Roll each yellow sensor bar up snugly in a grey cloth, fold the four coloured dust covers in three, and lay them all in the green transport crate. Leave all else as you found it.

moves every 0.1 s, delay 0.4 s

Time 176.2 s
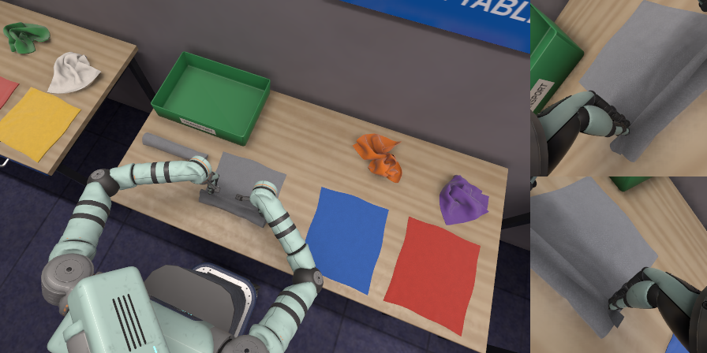C570 R496769313480586454533550580000t511536605i516540605m503541606e531732250 L449769332480587454467450420000t511466606i519459605m504458606e376716321

R501502503498500501500 L502503503498500501500
R501503502499500501500 L501503503499500501500
R501504502499500500500 L501503503499500500500
R501504502499500500500 L501504502499500500500
R501504502m501494496 L500504502
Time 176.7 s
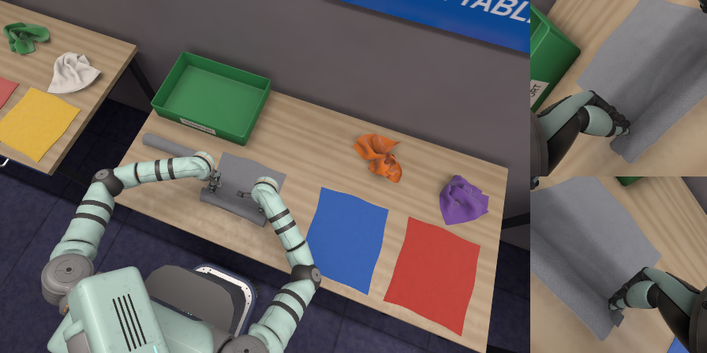C570 R497771315479583449532555577000t511536605i516541605m503541606e530731252 L450771334478583449468444423000t511466606i519459605m504458606e379716321

R501503501 L500503501
R500502500500500500500 L500502500
L500501499
hold
hold
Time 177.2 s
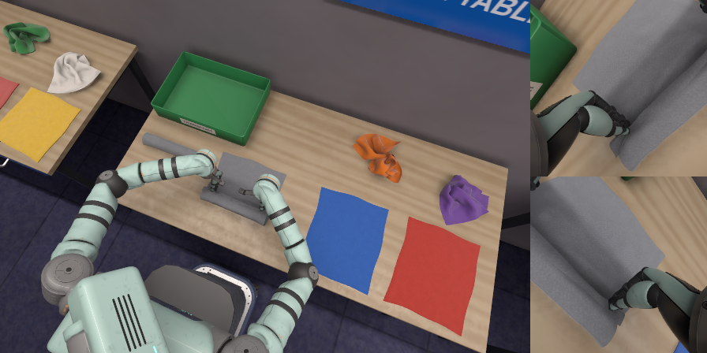C570 R497773316478582447532557576000t511536605i516541605m503542606e528732253 L451773336478582447468443424000t511466606i519459605m504458606e381717321

hold
R500499499 L499500499
R500500499 L499501499
R500501499 L499502500
R500502499 L500502499
R500502500500501501500 L500502499
R500502500 L499503499
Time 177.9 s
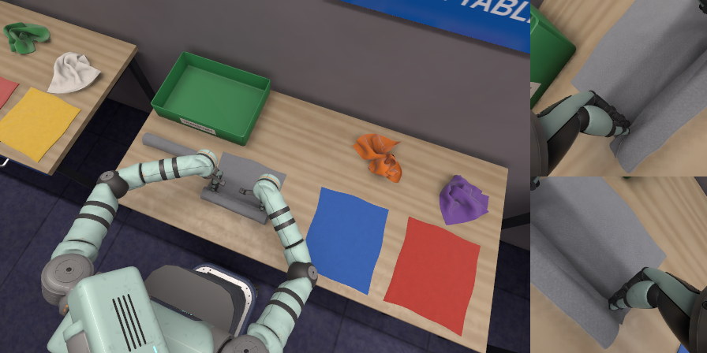C570 R497774317478582447532557576000t511536605i516541605m503542606e528732253 L451775336478582447468443424000t511466606i519459605m504458606e381718320

R500501499500500500500 L499503499
R500500499 L499502498500501500500
L499502498
hold
hold
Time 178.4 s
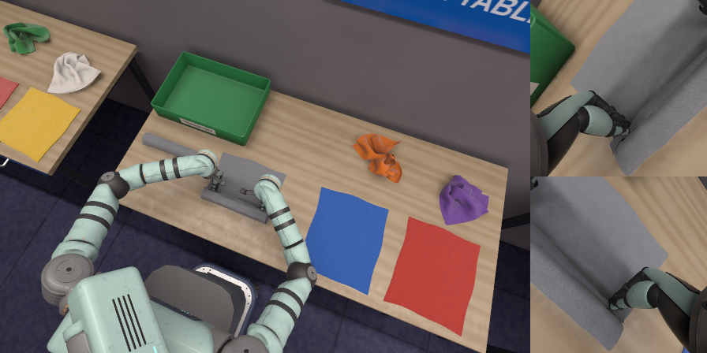C570 R497776317477582447532557575000t511536605i516541605m503542606e527733253 L451776337478582447468443424000t511467606i519460605m504458606e381718320

hold
hold
R500498499t504521492 L499499499i498511495
R501497500t503512496i501496498m501498498 L499498499t503486495i499505498m500502498
Rt502498499i501506501m500506499 L500498499t502500498i500494501m499494499
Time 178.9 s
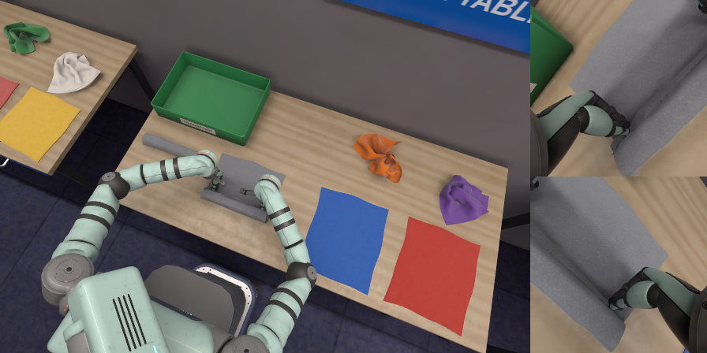C570 R497777317477582447532557575000t511536605i516541605m503542606e527733253 L451777337477582447468443425000t511467606i519460605m504458606e382719320

R500497500t502490499i501512500m500511499 L500498500500500501500t503508499i501487501m499489500
R500497500t502490499i501513501m500511500 L500497500t502508498i500485501m500489499
R500497500500499500500t502490499m500507500 L500497500500499500500t502508499i500489499m500493500
R500497500t500495500i501505500 Lt500504500
hold
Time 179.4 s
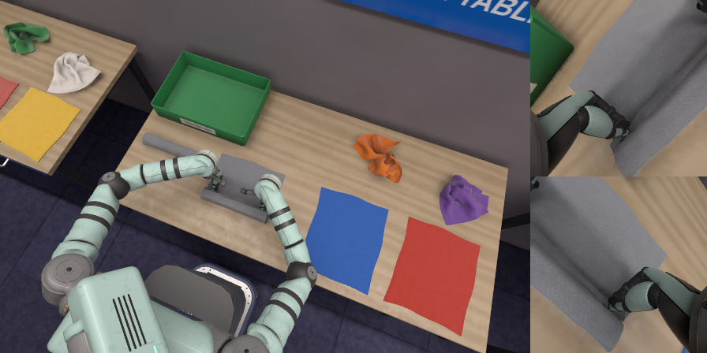C570 R498776317477582447532557575000t511535605i517542605m503545605e527733253 L451776337477582447468443425000t510468605i518459605m504455605e382719320

hold
hold
R501496501501500499500t500499500i500501500 L501495502501501499500t500501500i500499501m500497501
R502492505502500498500t500496500i500503500m500503500 L502490505503501498500t500503500i500498501m500495501
R504489509505500498500 L504487510505500497500i500498500m500497500
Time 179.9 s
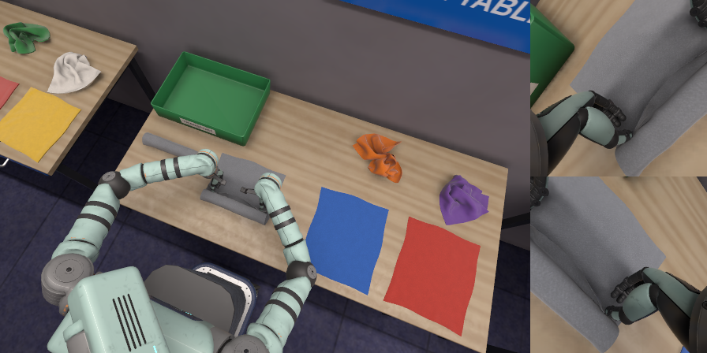C570 R498775318478582447532557576015t512526604i518553606m503554605e527732253 L451776337477582447469442424017t513475604i518446605m503447605e382718320

R505487512508500497500 L506486513507500497500
R506487514511501496500 L507486515511500496500
R506488516513501495500 L507488516513500494500
R506489516514500494500 L507490516514500494500
R507492517514500494500 L506492516514500494500
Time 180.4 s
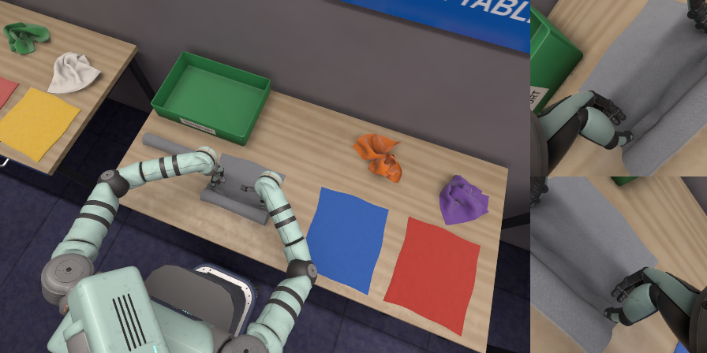C570 R500772322481586453533551579022t512522604i518556606m503556605e527730254 L453772342480586453466449421022t512478604i518444605m503443605e382716321

R508495517512500495500 L507495517512500495500
R508498518511500495500 L508498518511500496500
R508500519511500496500 L508499519511500496500
R507501518510500496500 L508500519510500495500
R507501518510500496500 L508501518509500496500
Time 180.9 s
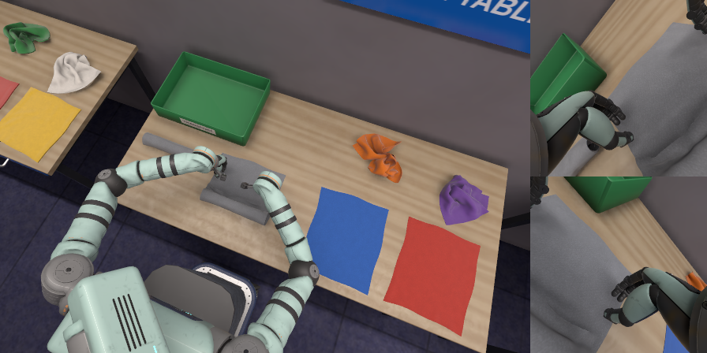C570 R504768333490596475538527589022t512522604i518556606m503557605e528730254 L458768352490596475462473411023t512478604i518444605m503443605e381716321

R507502517509500496500 L507503517509500496500
R507505516507500497500 L507505516508500497500
R506506514506500498500 L506506514506500497500
R504507510505500499500 L504507511504500498500
R503507506503500499500 L502507507503500499500
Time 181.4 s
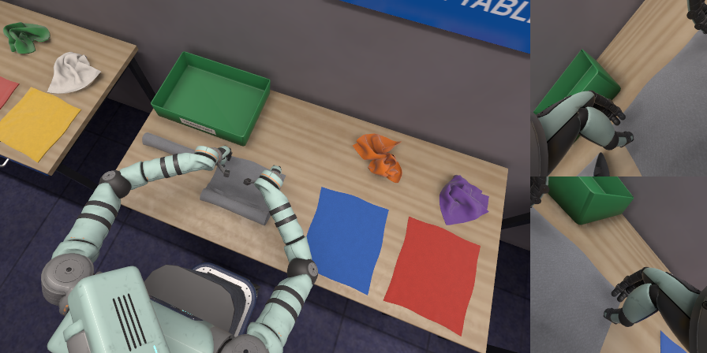C570 R509769344498600493539508592022t512522604i518556606m503557605e527729255 L462769364497600493461492408023t512478604i518444605m503443605e384718320

R501504503 L501504502
hold
hold
hold
R500500498 L500500499
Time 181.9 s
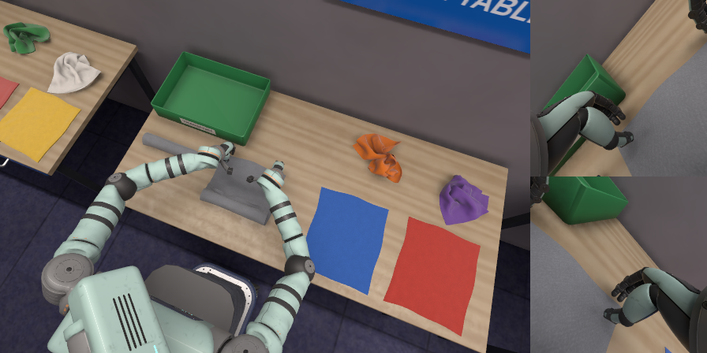C570 R512773350500600499539501592022t512522604i518556606m503557605e525729257 L465773370500600500461500408023t512478604i518444605m503443605e387720319

R500502499 L500502498
R500504500 L500504498
R500505500501499500500 L499505498
R500505499 L499506497
R501505499 L499506497
R500504499 L500504498501499499500
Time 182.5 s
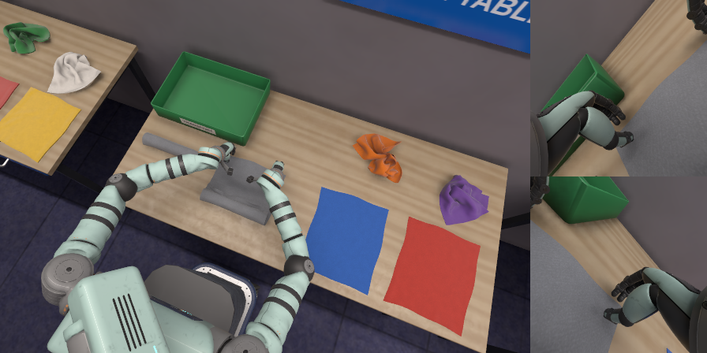C570 R512775350500600500539500592022t512522604i518556606m503557605e525730257 L465774369500600500461500408023t512478604i518444605m503443605e387721319

R500502499 L500502498
R500501499 L500500498500500500500
Ri500501500
hold
Rt501501500i499501500
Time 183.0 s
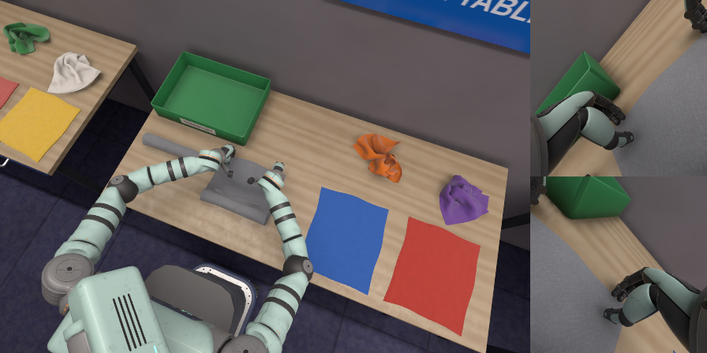C570 R512778350500600501539499592022t512522604i518556606m503557605e524730257 L465778369501600501461501408022t512478604i518444605m503443605e387723318

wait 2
Ri500501500 Lt501501500
Li500500501
Rm500500501
Lm500500501
Rt501503500i500498500m500498500 L499501499t500498500i500503500m500502500
R499501498t500505500i500496500m500495500 L499501498t500496500i500507499m500505500
R499501497i500496500m500495500 L499501497m500505500
R499501497t500505500i500495500m500495500 L499501497t500496500i500506500m500505500
R499501497t500505500i500495500m500495500 L499501497t500496500i500505500m500505500
R499501497t500505500i500495500m500495500 L498502497t500496500i500505500m500505500
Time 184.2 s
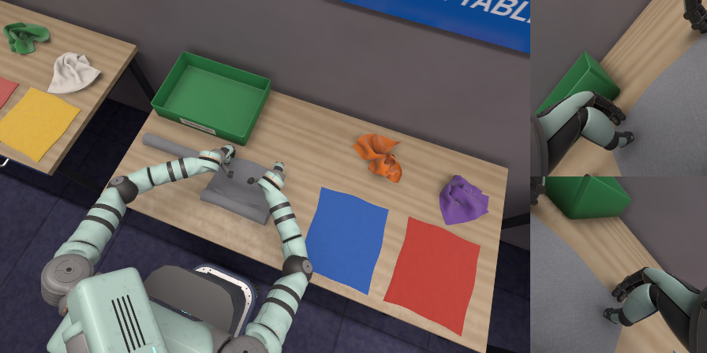C570 R512778350500600501539499592020t513523604i517556605m503556605e524730257 L465778369501600501461501408021t513478604i518445606m503444605e387723318

R500502497t500505500i500495500m500495500 Lt500496500i500506500m500505500
R500502497t501506500i500494500m500495500 L498502497t500496500i500506500m500505500
R499502497t500506500i500494500m500494500 Lt500496500i500506499m500505500
Rt500507500i500493500m500494500 Lt500496500i500507498m500505500
Rt500507500i500493499m500494500 Lt500495500m500505500
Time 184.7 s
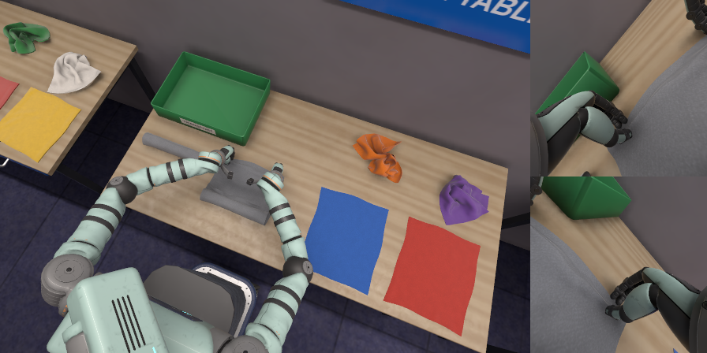C570 R511778349500600501539499592009t512528605i517549606m503549605e525731256 L464778368501600501461501408008t513473604i518453606m504452605e386723318

Rt500508499i500493498m500495500 L499502499t500495500m500505500
Rt501508498i500496499m500498499
R501501499t502514496i499492497m501495498 Lt500492498i499506498m500503499
Rt502520493i498488495m501493497 Lt501485494i498510495m500505497
Rt502522492i498488494m501493497 Lt502480492i498513494m501506496
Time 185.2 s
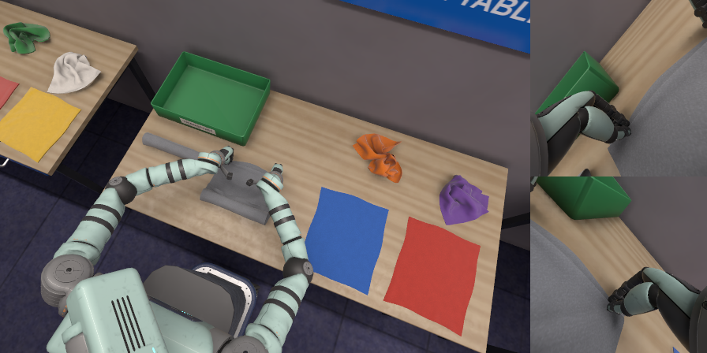C570 R511777349500600501539499592000t512534606i518542605m503541606e525731256 L464778367500600501461501408000t513469605i518459605m503459605e386723318

R500501499t503521492i498488494 Lm501506497
hold
Li499513494
hold
R499499499 L499500499
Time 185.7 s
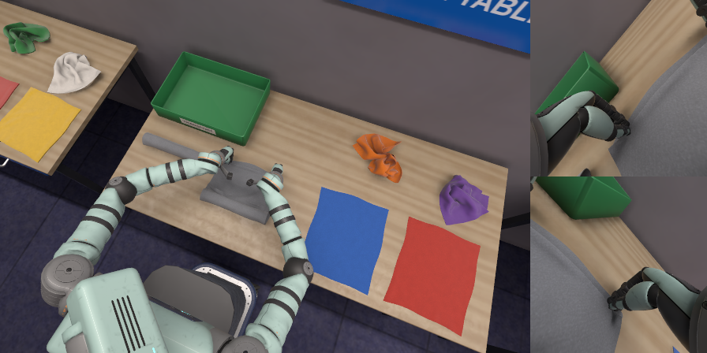C570 R511778349500600500539499592000t512539605i519539605m504538605e525731256 L464778367500600500461500408000t512467605i517460605m504461605e386723318

R499496498 L499497499
R499492498 L498492499t503486494
R498488497 L497488498
R497487496 L498487496
R498488495 L498488496i498508496
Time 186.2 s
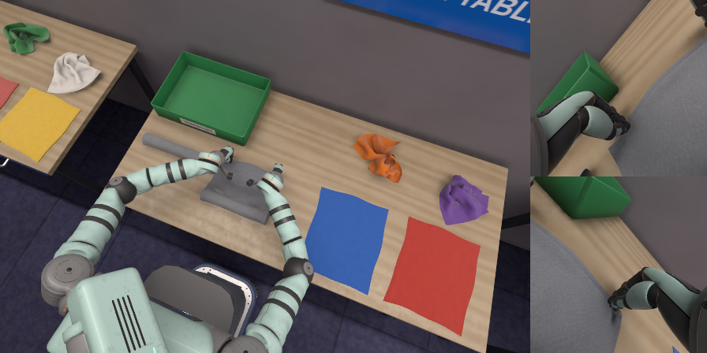C570 R511777349500600500539500592000t511540605i518540605m504538605e525731256 L464778367500600500461500408000t511462603i518464603m504462605e386723318

R498488495 L498488496
R498489495 L498488496
R498489495t501498500i500502501m499504500 L498489494t502500500i500497501m500498499
R498489494 L497490494
R498491494m499503500 L498491494t503497499i499500500m500499499
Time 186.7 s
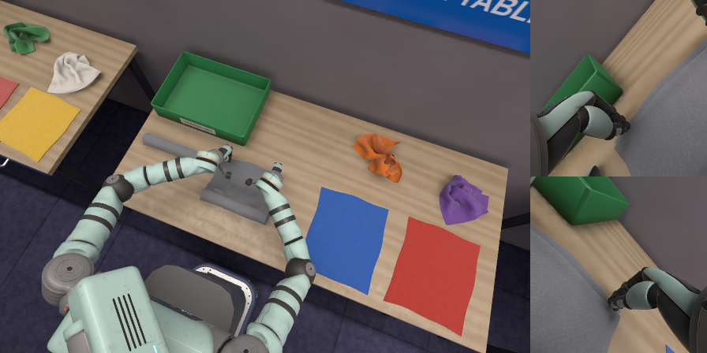C570 R510772347500600501539499592000t511539605i518540605m504538605e527731255 L463772366500600500461501408000t511462603i518463604m504461605e383721319

R499493496 L499493495t503494498i499505498m500502499
R499496498i500498499 Lt502499500i500501500m500501500
R499498499499500500500t501499500 Lt502500500
Rt501499499 Lt501501500i501500500m499500500
Rt501500499
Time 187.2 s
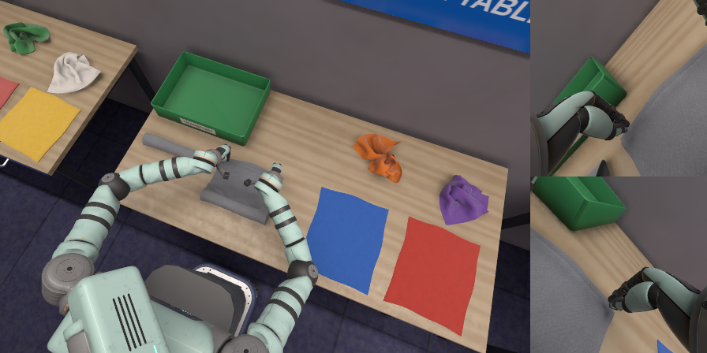C570 R509768345500600500539499592000t512538604i518543606m503540605e528731254 L462768364500600500461501408000t511462603i518459605m503459605e381720319

hold
Rt501502499i500497499m499501500 Lt501501499
R500498498
R499498498i500498499 L499498499
Rt501501499i500498500m500502501
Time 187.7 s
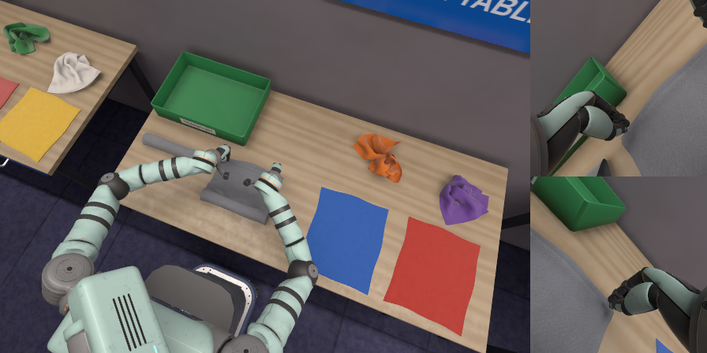C570 R509767345500600500539500592000t512538603i518543605m503540605e528731254 L462767364500600500461500408000t511462603i519459605m502459605e381720320

Rm500502501
Rt500500499
Li501499500m501500500
R500499499t500498500i500501500m499503501 L500499499t500502501i501498501m501498500
R501501500t500490501i501509502m499510502 L500500499500500501500t500510501i501490502m500491501
